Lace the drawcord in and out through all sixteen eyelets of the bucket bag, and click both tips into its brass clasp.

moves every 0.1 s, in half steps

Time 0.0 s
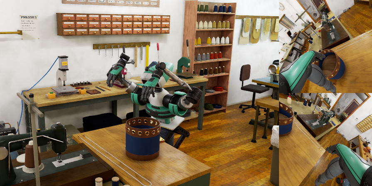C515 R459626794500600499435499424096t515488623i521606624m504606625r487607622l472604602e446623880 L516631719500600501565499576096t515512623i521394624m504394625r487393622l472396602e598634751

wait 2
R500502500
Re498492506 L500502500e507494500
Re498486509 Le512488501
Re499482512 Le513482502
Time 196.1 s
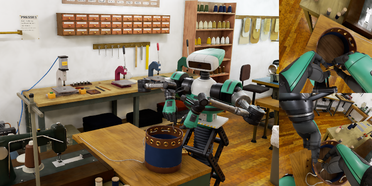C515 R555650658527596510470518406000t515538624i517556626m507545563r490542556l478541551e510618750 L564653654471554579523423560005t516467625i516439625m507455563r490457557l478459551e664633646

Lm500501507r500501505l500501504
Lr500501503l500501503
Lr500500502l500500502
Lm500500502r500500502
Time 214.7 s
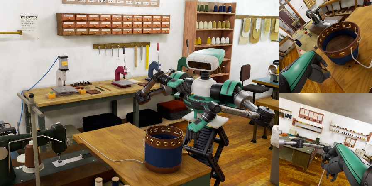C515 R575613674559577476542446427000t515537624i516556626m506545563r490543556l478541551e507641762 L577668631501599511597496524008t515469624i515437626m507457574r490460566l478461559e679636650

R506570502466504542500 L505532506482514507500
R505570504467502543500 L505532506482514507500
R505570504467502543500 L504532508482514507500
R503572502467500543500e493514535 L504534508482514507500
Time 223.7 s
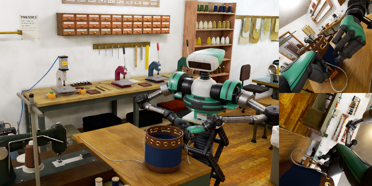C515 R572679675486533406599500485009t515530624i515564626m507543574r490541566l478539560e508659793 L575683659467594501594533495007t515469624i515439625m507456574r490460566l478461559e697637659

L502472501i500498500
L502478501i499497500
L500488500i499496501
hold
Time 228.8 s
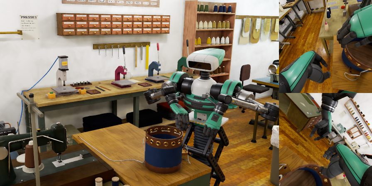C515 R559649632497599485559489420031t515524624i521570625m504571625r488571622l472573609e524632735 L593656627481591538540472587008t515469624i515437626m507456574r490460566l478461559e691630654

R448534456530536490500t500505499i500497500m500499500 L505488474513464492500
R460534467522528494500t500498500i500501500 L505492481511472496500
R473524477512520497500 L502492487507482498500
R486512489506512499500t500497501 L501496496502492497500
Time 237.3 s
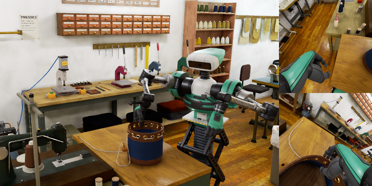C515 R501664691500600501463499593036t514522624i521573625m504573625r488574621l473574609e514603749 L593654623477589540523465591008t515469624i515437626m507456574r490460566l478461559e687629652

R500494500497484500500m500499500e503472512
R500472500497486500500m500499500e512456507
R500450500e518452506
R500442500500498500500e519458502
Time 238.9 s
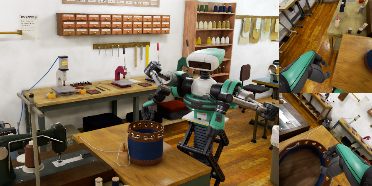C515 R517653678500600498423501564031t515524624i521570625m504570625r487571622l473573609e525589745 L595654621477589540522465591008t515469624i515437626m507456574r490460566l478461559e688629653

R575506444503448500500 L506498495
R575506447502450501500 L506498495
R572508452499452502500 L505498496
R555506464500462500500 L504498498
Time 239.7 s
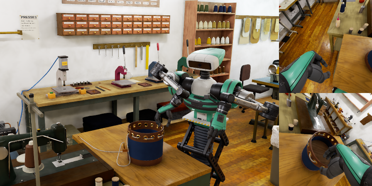C515 R538655663500600500402500520033t515523624i521570625m504570625r487571622l473573609e534589736 L596654620477589540522465591008t515469624i515437626m507456574r490460566l478461559e689629653

hold
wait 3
R499498502
hold
hold
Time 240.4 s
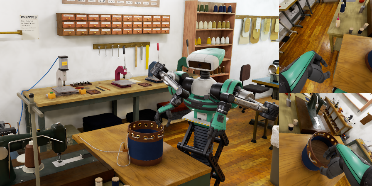C515 R538655663500600499402500520033t515523624i521570625m504570625r487571622l473573609e534589737 L596654620477589540522465591008t515469624i515437626m507456574r490460566l478461559e689629653

hold
R502514501500498500500t500504500i500495500m500496500r500495500l500496500
R502530501
R499540502i500495500m500496500r500495500l500496500
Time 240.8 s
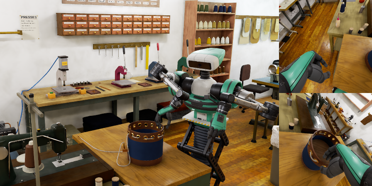C515 R538659663500600499402500519026t515526624i521566625m504567625r487567622l473570609e534590736 L596654620477589540522465591008t515469624i515437626m507456574r490460566l478461559e689629653

R500540500t500503500i500495500m500495500r500495500l500495500
R502532501i500495500r500495500l500495500
R502520501t500503500i500495500m500495500r500495500l500495500
R499510502i500495500m500495500r500495500l500494500
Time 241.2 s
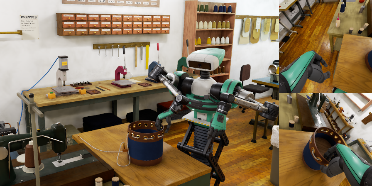C515 R538665663500600499402500519018t515529624i521561625m504562625r487561622l473564610e533593735 L596654620477589540522465591008t515469624i515437626m507456574r490460566l478461559e689629653

Rt500503500i500495500m500495500r500495500l500494500
R500500500t500503500i500495500m500495500r500495500l500494500
Rt500503500i500494500m500495500r500494500l500500499
Rt500504500i500494500m500495500r500500499l500501499
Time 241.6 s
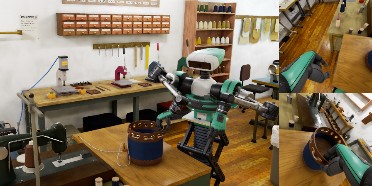C515 R537666663500600499402500519009t515532624i521555626m504556625r487557622l473561609e533593735 L596654620477589540522465591008t515469624i515437626m507456574r490460566l478461559e689629653

Rm500495500r500501499
Rt500504500i500499499m500495500
Rt500504501m500499500
Rt500504500m500500499l500501500
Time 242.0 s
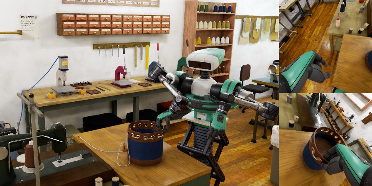C515 R537666663500600499402500519003t515536625i521555626m504554626r487558621l473562609e533593735 L596654620477589540522465591008t515469624i515437626m507456574r490460566l478461559e689629653

Rt500504500
R503496500t500502499m500498499
R504494501t501517493i499490496m501493497r501498499
R511490498t504532484i498481492m501488495r501496499l500499500
R520486497t506541475i498475487m501485492r501494498
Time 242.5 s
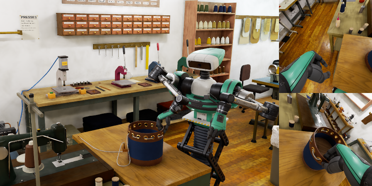C515 R538665663500600500402500519000t516540623i521555626m504555626r488559622l473563609e533593735 L596654620477589540522465591008t515469624i515437626m507456574r490460566l478461559e689629653

R538482493499500502500
R552480491i498474487l500498500
R550482493t506538476m505484492e519506485
R536484495t506539476l500498500e510512487
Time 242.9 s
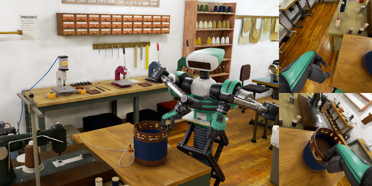C515 R544665662499600500402499518000t515542623i521555626m500555626r487559622l473562609e537594732 L596654620477589540522465591008t515469624i515437626m507456574r490460566l478461559e689629653

R520486497i498473487m504484492
hold
hold
Rt505539475m501483491l499498499
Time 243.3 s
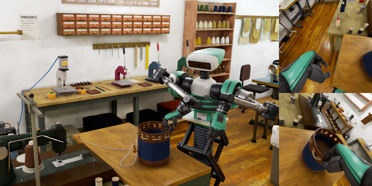C515 R548665661499600499402499518000t516542623i521555626m504555627r488558622l473561609e537595731 L596654620477589540522465591008t515469624i515437626m507456574r490460566l478461559e689629653

hold
hold
hold
hold
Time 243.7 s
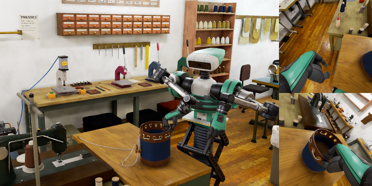C515 R548664661499600499402499519000t517542623i521554626m509554626r488557621l473560608e537595731 L596654620477589540522465591008t515469624i515437626m507456574r490460566l478461559e689629653

hold
hold
hold
hold
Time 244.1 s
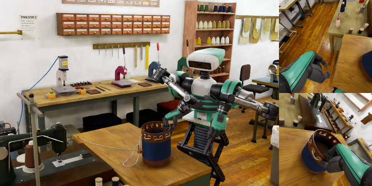C515 R548664661499600499402499519000t517542623i521554626m509553626r488557621l473560608e537595731 L597654620477589540522465591008t515469624i515437626m507456574r490460566l478461559e689629653

R499500502
R499500502
hold
hold
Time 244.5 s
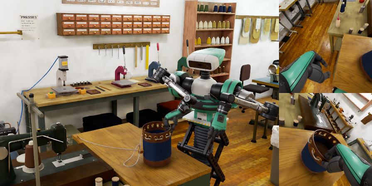C515 R549664661499600499402499519000t517541623i521554626m509553626r488556621l473560608e538595731 L597654620477589540522465591008t515469624i515437626m507456574r490460566l478461559e689629653

hold
Rt502522490i499487495m497492496r500498499
Rt500501500i500501500m500500501r500501500
Rt500499500m501501500l500501500
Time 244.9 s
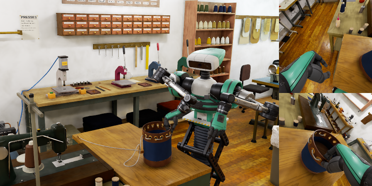C515 R549664661499600499402499519000t517540624i522554626m507553627r488556621l473560608e538595731 L597654620477589540522465591008t515469624i515437626m507456574r490460566l478461559e689629653

Rt500499500i499502500m502502500r500502500l500502500
Rt500502498i500503500m501503499r500503500l500503500
Rt499504498i500504500m501504500r500504500l500504500
Rt498500498i500509500m500509500r500509501l500509501
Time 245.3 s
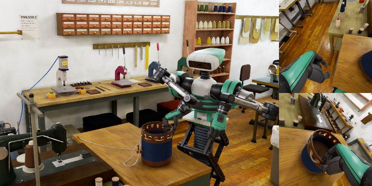C515 R549664661499600499402499519012t517529626i521556626m509556626r488559621l473563608e538595731 L597654620477589540522465591008t515469624i515437626m507456574r490460566l478461559e689629653

Rt498495498i500514500m499512500r500514501l500513501
Rt497492498i500514500m497513500l500513501
Rt497493498m498509499l500508500
Rt498494498m497505499r500501500l500502500
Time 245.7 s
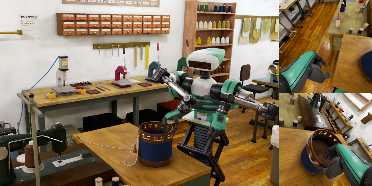C515 R548664661499600499402499519034t515521624i522570626m507570626r488573622l473577609e537595731 L596654620477589540522465591008t515469624i515437626m507456574r490460566l478461559e689629653

Rt500499500m497502499l500498500
R503496500t501502501i499500500l500497500
R502488501
R502472501500502500500e493504502
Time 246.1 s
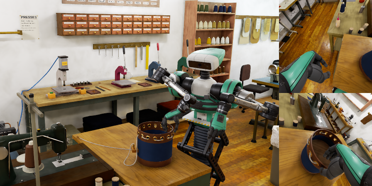C515 R548663661499600499402499519036t515521624i521572626m504571625r488572622l473575609e538595731 L596654620477589540522465591008t515469624i515437626m507456574r490460566l478461559e689629653

R502456501e492502504
R500448500
R500448500
R500462500
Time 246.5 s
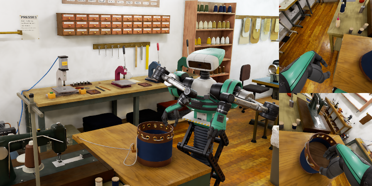C515 R548654661499600499402499520035t515522624i521572626m504571625r488572622l473574609e537593732 L596654620477589540522465591008t515469624i515437626m507456574r490460566l478461559e689629653

R500482500
hold
hold
hold
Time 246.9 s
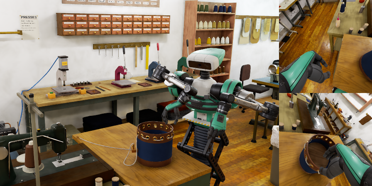C515 R548651661499600499402499520035t515522624i521572626m504571625r488572622l473574609e537592733 L596654620477589540522465591008t515469624i515437626m507456574r490460566l478461559e689629653

hold
hold
B499498501
B498489506
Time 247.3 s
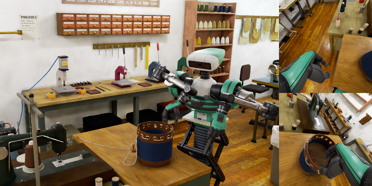C515 R548651661499600499402499520035t515522624i521572626m504571625r488572622l473574609e537592733 L596654620477589540522465591008t515469624i515437626m507456574r490460566l478461559e689629653

B495476512
B493464518
B491456522
B490452524
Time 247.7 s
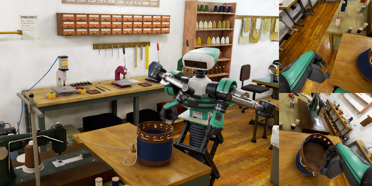C515 R545651668499600499401499515035t515522624i521572626m504571625r488572622l473574609e530592739 L595654630475589539518465592008t515469624i515437626m507456574r490460566l478461559e685629667

B490453523
B491459521
B494469517
B496481511
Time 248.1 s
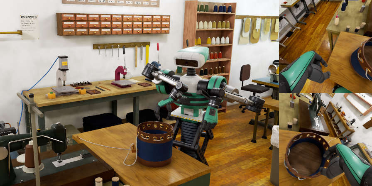C515 R538650679499600499400500509035t515522624i521572626m504571625r488572622l473574609e520592748 L591654643473589537512465593008t515469624i515437626m507456574r490460566l478461559e680629686

L505502494502502501500
hold
hold
hold
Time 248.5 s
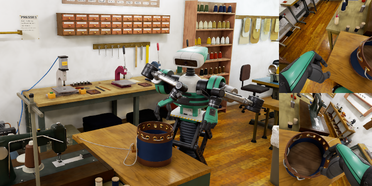C515 R538651679499600499400499508035t515522624i521572626m504571625r488572622l473574609e519592749 L591654644472589537512465593008t515469624i515437626m507456574r490460566l478461559e679629687

hold
hold
hold
hold
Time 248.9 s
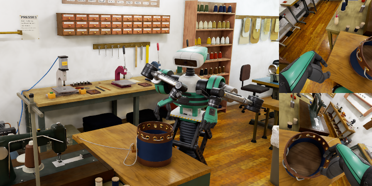C515 R538650679499600499400499508035t515522624i521572626m504571625r488572622l473574609e519592749 L591654644472589537512465593008t515469624i515437626m507456574r490460566l478461559e679629688

hold
hold
hold
Rt500499501i500503501m500498499
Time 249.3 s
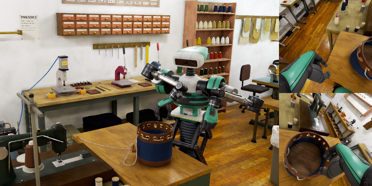C515 R538651679499600499400499508035t515522624i521572626m504571625r488572622l473574609e519592749 L591654644472589537512465593008t515469624i515437626m507456574r490460566l478461559e679629688

Rt500490502i499512502m501487492r500492496l500497499
Rt500478501i497524500m501476475r501477483l503482493
Rt500471499i495529498m502477461r502469462l506469478
Rt500475497i495522496m501485463r502478455l506468458
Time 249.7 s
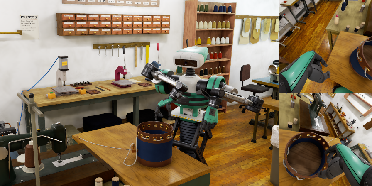C515 R538651679499600499400499508054t515503626i518594627m505548601r489549604l475556602e519592749 L591654644472589537512465593008t515469624i515437626m507456574r490460566l478461559e679629688

Ri497512497r501491463l504482460
Rm501499489r501498484l502496475
Rm500499494r500500496l500500492
Rm500500495r500500498l500500498
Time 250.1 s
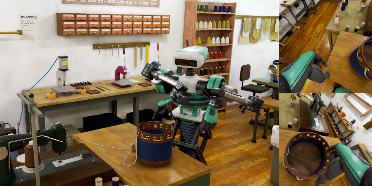C515 R538651679499600499400499508072t515488623i515606624m506544577r490539570l480538563e519592749 L591654644472589537512465593008t515469624i515437626m507456574r490460566l478461559e679629688

Rr500500498l500500498
Rm500500499r500500498l500500498
Rr500500498
Rl500500499
hold
Rl500501499
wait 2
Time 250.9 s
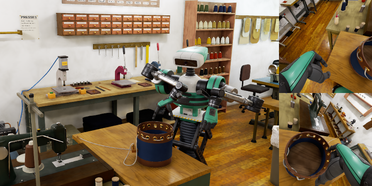C515 R538651679499600499400499508072t515488623i515606624m506543574r490540567l479539560e519592749 L591654644472589537512465593008t515469624i515437626m507456574r490460566l478461559e679629688

R481504505502496497500t500508502i500491502
R456510512505492494500t500513502i500485502 L500500500
R421518521507486490500t501515500i500483497 L500502500500498500500
R396524524511482488500t500511497i500488493 L497502500
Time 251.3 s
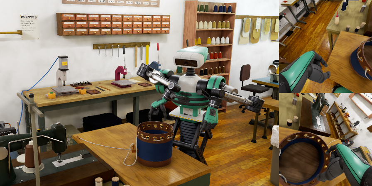C515 R527653682504600503400504501049t515502625i515588624m506543574r490540567l479539560e511593753 L591654644472589537511465593008t515469624i515437626m507456574r490460566l478461559e679629688

R383530529511480486500t500509492i500489485e418512558 L496500502
R380534532511480486500t500510485i501489485e424512563 L495498504
R380532532508480486500t501510485i501490490e429520564 L495498504
R381534531507480488500t501510489i501490496e437524563 L495498504
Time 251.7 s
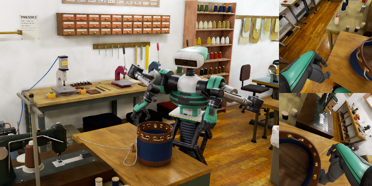C515 R502660689514598512402515486030t516514609i516575608m506543574r490540567l479539560e494597765 L590654644472589537511465593008t515469624i515437626m507456574r490460566l478461559e679629687

R382536533505482486500t501512495i501490499e444528560 L495500504
R381536535504482485500t501510498i502488500e451526561 L493500502
R381534535502484487500t501511499i501495500 L494498501
R382538536501484488500t501507500i501495500 L496500502
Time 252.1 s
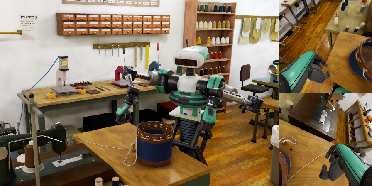C515 R480667695521596517406525476014t517525606i518564608m506543574r490540567l479539560e484603778 L589654645472589537511465593008t515469624i515437626m507456574r490460566l478461559e678629687

R385538539498484489500i500498500 L495500504
R386538541496486489500t500501500i500497499r500500499 L493498502
R388538545492486491500t500504497i501490495m500500498r500501498l500500498e475526549 L493498502
R389538547489486492500t500501500i500499500m500501500r500501500l501500500 L495498504
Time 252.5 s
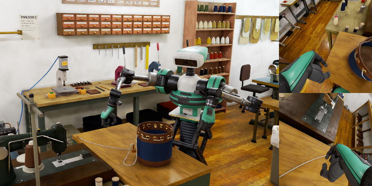C515 R453676705528595517413532464004t517531605i519558605m506543573r490540565l479539559e478610789 L587654645472589537511465593008t515469624i515437626m507456574r490460566l478461559e677629686

R390540549486488495500t500503499i500497499m500501500r500500499 L495498504
R392540553485490496500t500500501i499505502m500500501r500500501l500500501 L496498502
R394542557483490500500 L495500504
R395542559482490501500t500499501e492530537 L493500502500502500500
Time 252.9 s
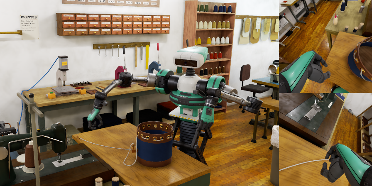C515 R430685716530595508417530453005t517532606i518561607m506544574r490540566l479539560e475617798 L586654646472589537511465593008t515469624i515437626m507456574r490460566l478461559e676630686

R399544564479492504500i500501501e494530538 L493498502
R402544566477494507500e495532539 L493498502
R407544573474494511500e497534543 L495498504
R409546577475496513500 L495500504497500500500
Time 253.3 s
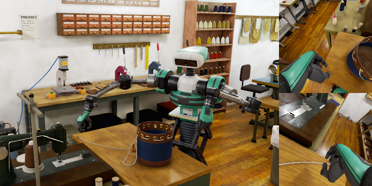C515 R409695730525597494418517445006t517532606i518562608m506543574r490540566l478539560e474624806 L585654646472589537512465593008t515469624i515437626m507456574r490460566l478461559e675630685

R415544579472498517500 L493498502
R425542576473498519500 L493500502500500500500
R441532561478500516500
R463522539486502512500 L499498502
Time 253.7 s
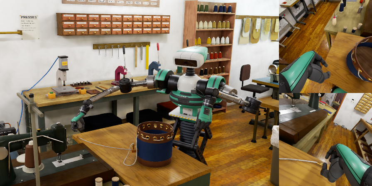C515 R394703744514596477418498443006t517532606i518562608m506543574r490540566l478539560e475633812 L584654647472589537512465593008t515469624i515437626m507456574r490460566l478461559e674630685

R481510518492502507500
L500500500
R501500498
hold
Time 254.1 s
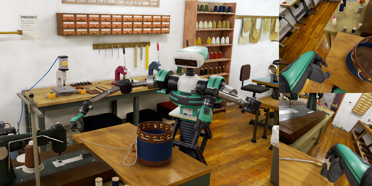C515 R392704745512596475418495444006t517532606i518562608m506543574r490540566l478539560e475635813 L584654647472589537512465593008t515469624i515437626m507456574r490460566l478461559e674630685

hold
hold
R500510500506494505500
R498522499510490507500
R498528499508492506500
